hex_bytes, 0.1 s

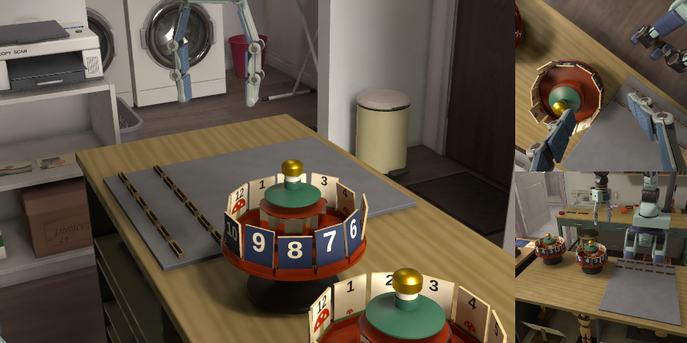R -61 271 892, -1 100 1, -97 -1 24, 80. Base. Camera 582, -1 40 92, 100 3 0

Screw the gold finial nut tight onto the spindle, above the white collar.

done
